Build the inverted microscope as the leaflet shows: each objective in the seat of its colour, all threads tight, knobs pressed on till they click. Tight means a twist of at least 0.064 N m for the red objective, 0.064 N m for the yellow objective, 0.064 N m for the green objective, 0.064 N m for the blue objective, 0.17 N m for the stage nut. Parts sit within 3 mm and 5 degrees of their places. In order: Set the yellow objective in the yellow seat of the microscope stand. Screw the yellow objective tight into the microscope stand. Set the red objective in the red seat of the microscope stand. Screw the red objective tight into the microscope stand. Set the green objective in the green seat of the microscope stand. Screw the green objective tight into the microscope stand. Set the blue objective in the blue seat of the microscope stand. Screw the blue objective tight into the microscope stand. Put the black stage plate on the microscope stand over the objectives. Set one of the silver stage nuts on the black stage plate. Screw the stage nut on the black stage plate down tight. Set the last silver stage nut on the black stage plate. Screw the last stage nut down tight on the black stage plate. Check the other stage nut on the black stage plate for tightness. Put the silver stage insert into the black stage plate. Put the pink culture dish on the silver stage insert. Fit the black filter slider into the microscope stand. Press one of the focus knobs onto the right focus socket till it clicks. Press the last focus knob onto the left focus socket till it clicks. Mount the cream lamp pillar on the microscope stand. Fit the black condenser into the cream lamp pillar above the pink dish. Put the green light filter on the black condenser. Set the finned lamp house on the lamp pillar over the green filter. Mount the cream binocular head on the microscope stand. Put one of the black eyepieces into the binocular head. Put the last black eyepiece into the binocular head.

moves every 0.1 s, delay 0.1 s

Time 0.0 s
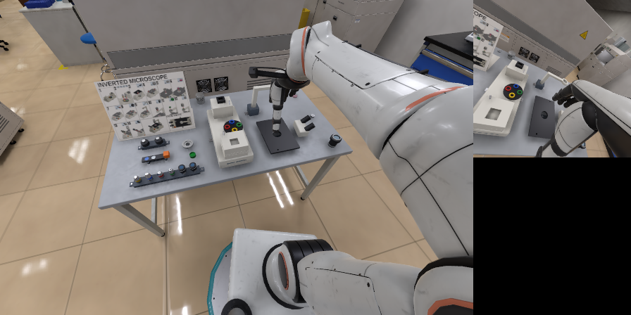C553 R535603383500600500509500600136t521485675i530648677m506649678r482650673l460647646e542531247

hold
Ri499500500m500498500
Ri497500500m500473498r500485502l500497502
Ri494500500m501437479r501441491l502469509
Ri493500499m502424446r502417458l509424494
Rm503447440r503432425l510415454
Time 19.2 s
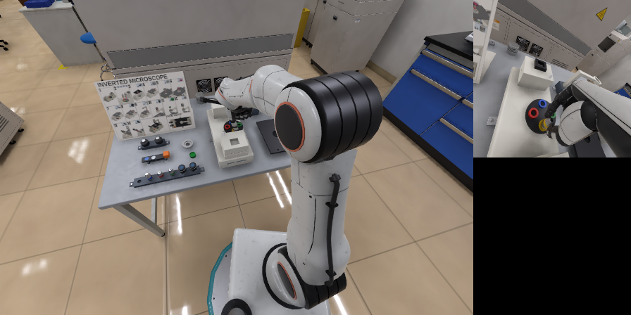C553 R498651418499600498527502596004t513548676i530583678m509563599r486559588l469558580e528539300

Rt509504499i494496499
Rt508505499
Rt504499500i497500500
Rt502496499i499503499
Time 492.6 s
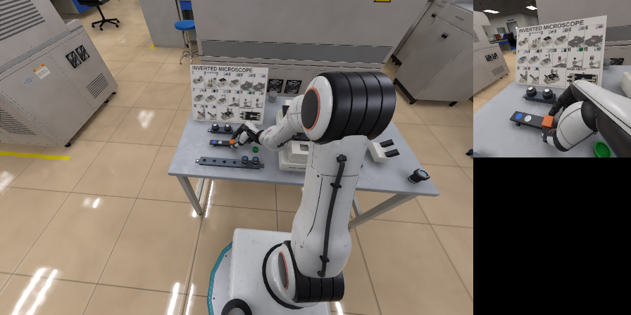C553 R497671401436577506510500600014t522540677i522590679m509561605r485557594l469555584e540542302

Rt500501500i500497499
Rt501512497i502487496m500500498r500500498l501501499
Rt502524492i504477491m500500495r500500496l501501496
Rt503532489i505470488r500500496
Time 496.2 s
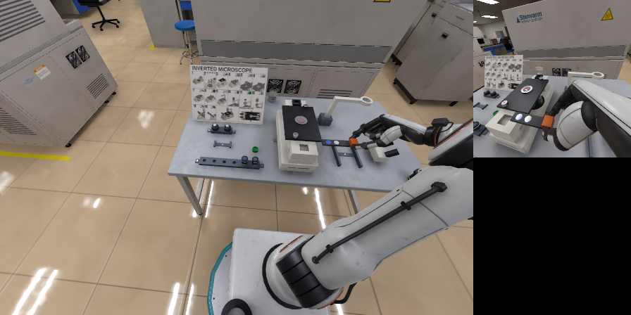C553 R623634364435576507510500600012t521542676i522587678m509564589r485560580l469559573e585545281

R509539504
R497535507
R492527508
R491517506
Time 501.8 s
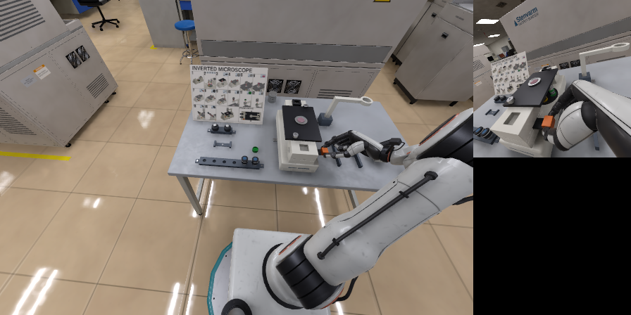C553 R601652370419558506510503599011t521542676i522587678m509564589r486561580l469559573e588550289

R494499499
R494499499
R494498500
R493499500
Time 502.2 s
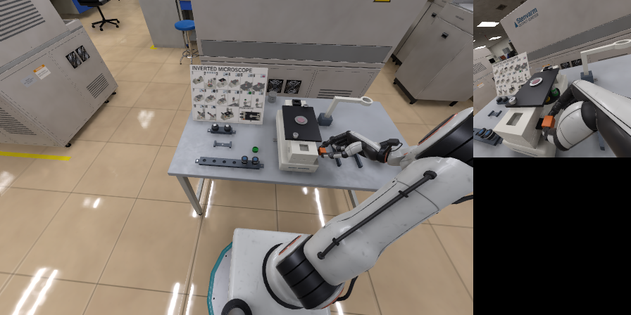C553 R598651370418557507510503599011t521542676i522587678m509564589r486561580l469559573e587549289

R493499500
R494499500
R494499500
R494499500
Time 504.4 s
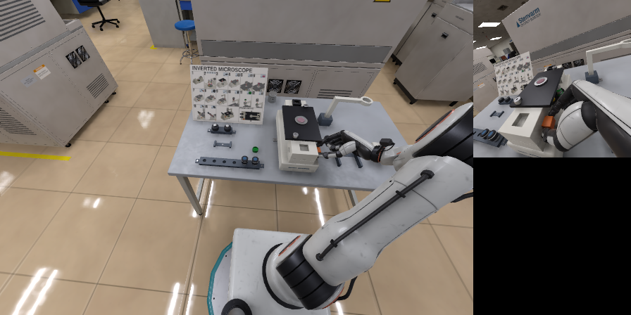C553 R593651371418557507510503599017t522539677i522590679m509564589r486561580l469559573e585548289

Rt500496500i500506500r501496505l501497508
Rt499499500m500499511r500498509l500499506
Rm500500506r500499506l501499503
R503497499m500501505l501500502
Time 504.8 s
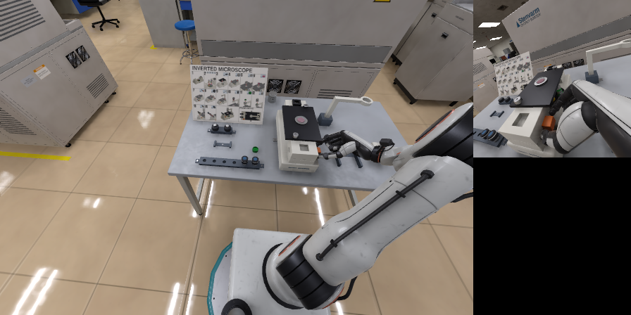C553 R593651371418557507510503599022t521536676i522597679m509562600r486557588l469557579e585548289

R510492499t500501500m500500503r500500503l501500502
R518485498m500500503r500500503l500500502
R525479498m499500503r500500503l500500502
R526475501500500499500t500495500i499505499m499500503r500500503l500500502
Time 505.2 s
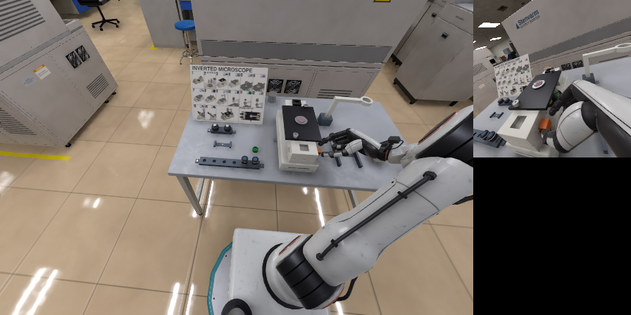C553 R600646370418557507510503599021t521537676i522597679m509562603r486557592l469556582e586548287

R521472506499500497500t500491500i499508499l501500502
R508472512499500496500
R493475519500499495500i500504500l501499501
R476478526500499493500
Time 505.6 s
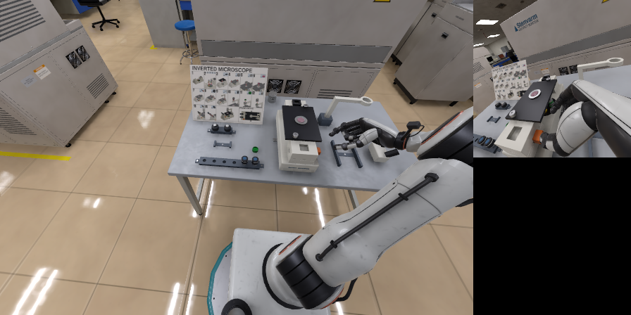C553 R605635376421561506510503599034t521528676i521605678m508562605r486557594l470556584e583546287

R462479533499500489500l500499501
R452480538499500484500
R447481540499500480500
R445483540499500477500
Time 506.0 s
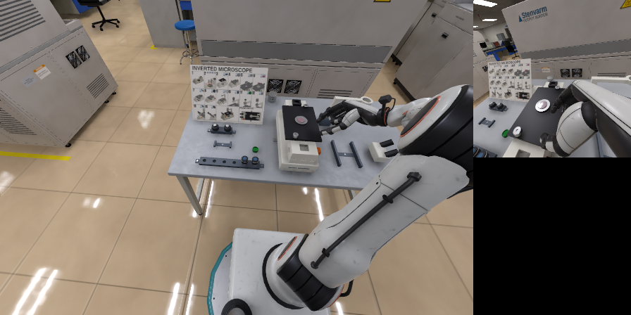C553 R587628391436577503509504599034t521528676i522605678m508562605r486557594l469555585e567538286

R444485539498500475500
R444487537499500474500
R444489535500500474500
R447493531500500476500
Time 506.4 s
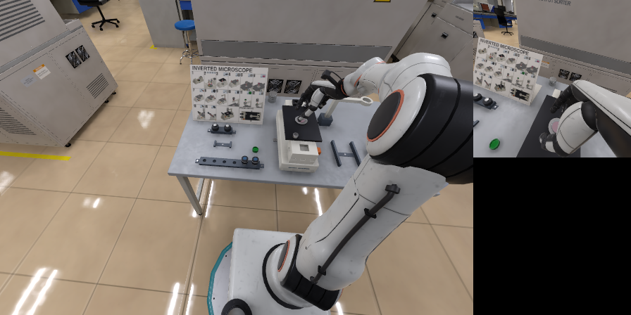C553 R569625406464593499510505599034t521528676i522605678m508562605r486557594l469555585e555534283

R451497526500500478500
R457500520500500480500
R458503516500499481500
R458506514500499482500
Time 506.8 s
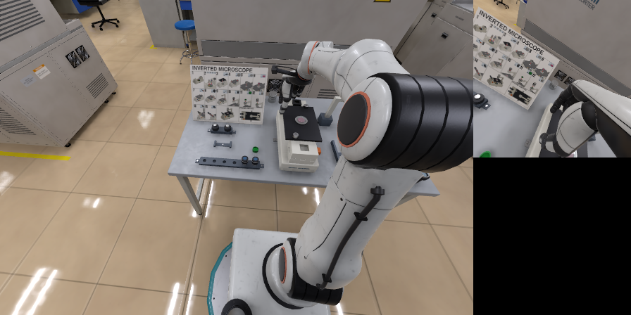C553 R549625417498600497511504599034t521528676i522605678m508562605r486557594l469555585e544534286

R459509512500499482500
R458513509499499481500
R454517507499499479500
R450521505499499477500
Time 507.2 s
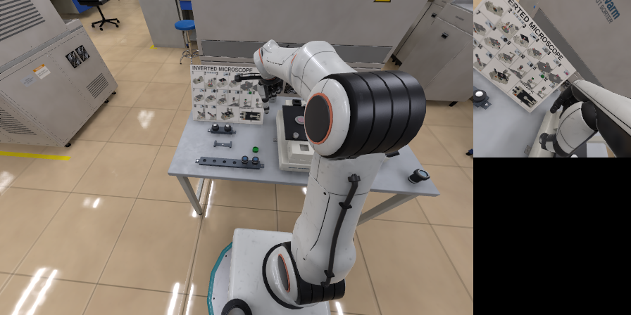C553 R532630422526596495511502599034t521528676i522605678m508562605r486557594l469555585e535538294

R445527503499499474500
R442532501498499472500
R442535500498499473500
R446534499498499476500
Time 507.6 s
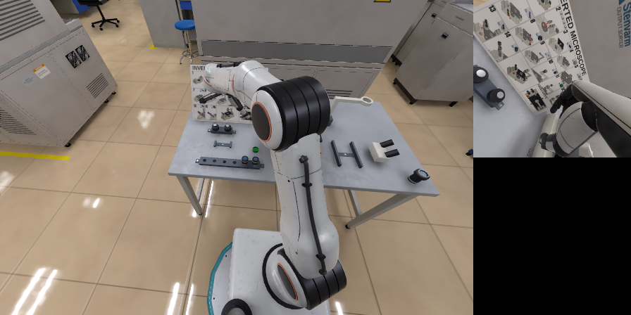C553 R510641424560580493511500599034t521528676i522605678m508562605r486557594l469555585e515551308

R450533500498499480500
R451532501499499483500
R455529503499499487500
R460526505499499491500
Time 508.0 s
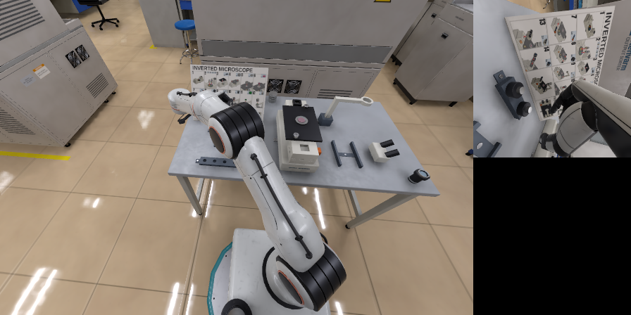C553 R492652424577564493510499600034t521528676i522605678m508562605r486557594l469555585e501567316

R468522507499500494500
R478517506
R489512504500499499500
R499508502
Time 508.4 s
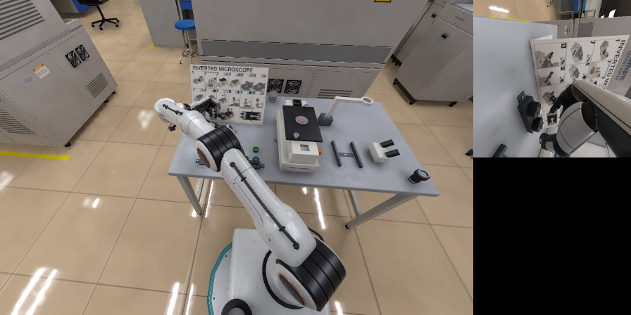C553 R479660428581558492510500599034t521528676i522605678m508562605r486557594l469555585e489589322

R503505500
R504503499
R503500499
hold
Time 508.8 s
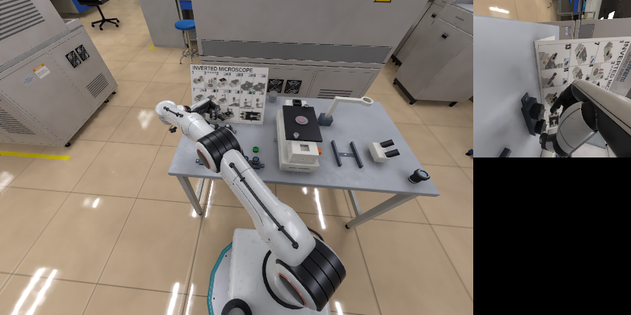C553 R480662428581558493509499600034t521528676i522605678m508562605r486557594l469555585e489591322

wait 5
R501499499
R502499499
hold
R502499499
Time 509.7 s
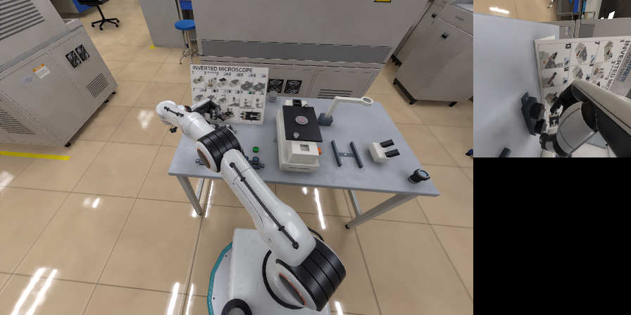C553 R480663428581558493509500600034t521528676i522605678m508562605r486557594l469555585e489590322

hold
hold
R509503497500501500500
R517508496
R520511497
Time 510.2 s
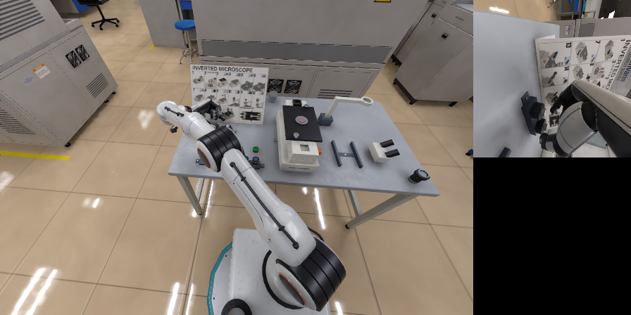C553 R483664428581557492510500600034t521528676i522605678m508562605r486557594l469555585e491588322

R515509498
R509505498
hold
R501498499
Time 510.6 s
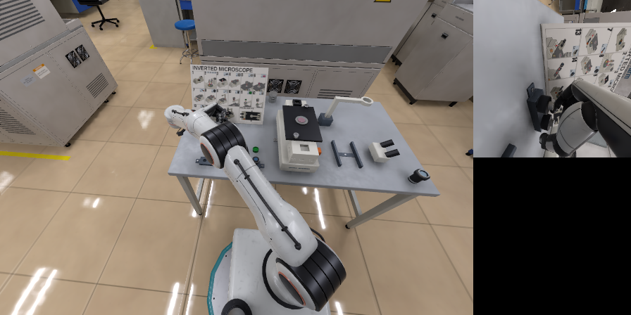C553 R488668427581557492510500600034t521528676i522605678m508562605r486557594l469555585e492586322

Rt500503500i499498500
Rt500505500i499496500
Ri500496500
Rt500504500i500495500
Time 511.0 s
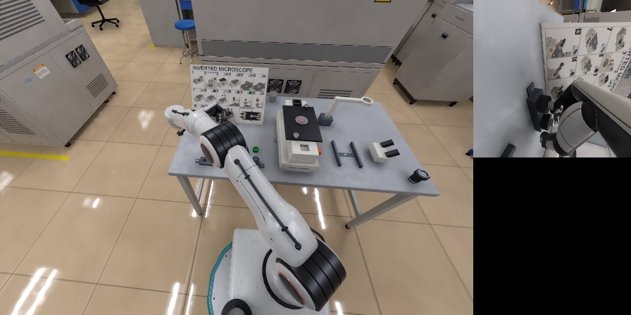C553 R488667427581558492510500600029t521532676i521603678m508562605r486557594l469555585e492586323

Rt500503500i500495500
Rt500503500
Rt500503500i500495500
Rt500503500i500495500
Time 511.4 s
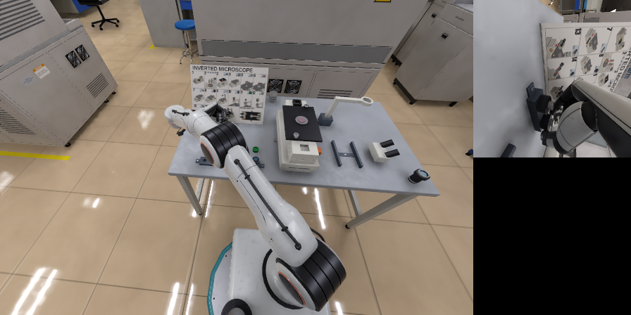C553 R488667427581558492510500600023t521535676i522598678m508562605r486557594l469555585e492586323

Rt500504500i500495500
Rt500504500i500495500
Rt500505499i500493499r500500499l501500499
Rt501518495i502481494m500500496r500500496l501501497
Rt503530490i505470489l501501496
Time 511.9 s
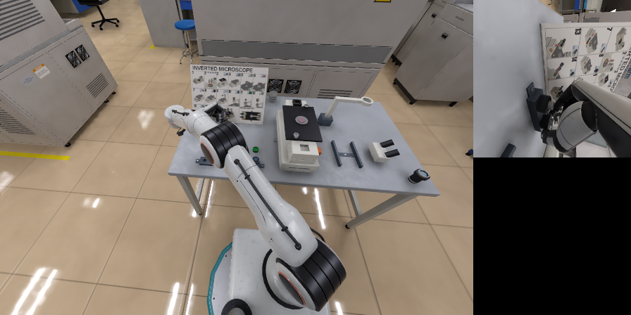C553 R488667427581558492510500600019t521538677i522595678m508562605r486557593l470555584e492586323

Rt503533489i505468488m500500495r500500496l501501496
Rt503535489i504468489m500500496r500500496l501501496
Rm500500496r500500496
Rt504534489i505469489m500500496r500501496l500501497
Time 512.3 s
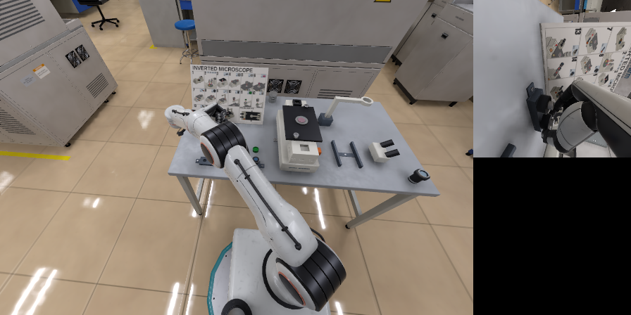C553 R488668427581558492510500600018t521538676i521592677m509562598r486557587l470557578e492586323

Rm500500496r500501496l500501497
Rm500500496r500501496l500501497
R501498499m500500496r499501496l500501497
R501491499m500500496l500501497
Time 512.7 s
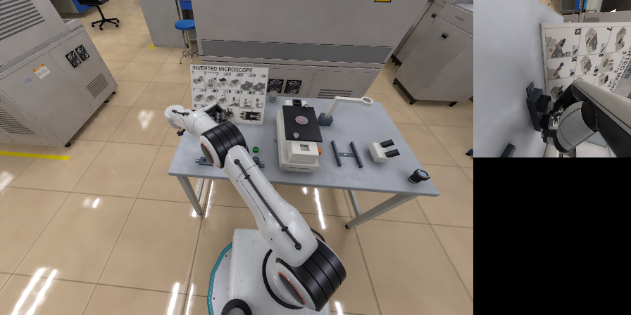C553 R488667427581558492510500600017t521539676i523593678m509562593r486558582l470558574e492586323

R502481498m500501497r499502498
R506472495498502501500
R513467491496504502500
R529465488492509505500t505534489m500501499r500502499
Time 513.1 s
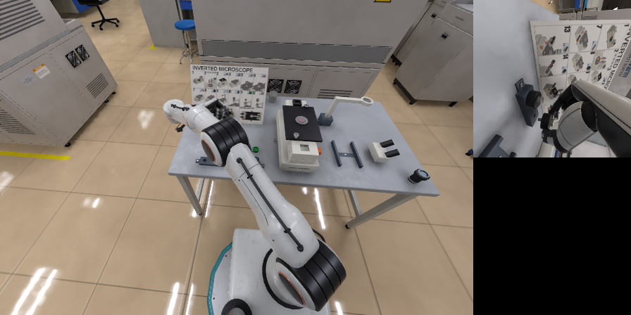C553 R490657425581558488512502599018t521539676i523593678m509563590r486560580l469559572e495579321

R544467486487513508500
R554473485482515512500
R557479484478516517500
R554483484477514521500
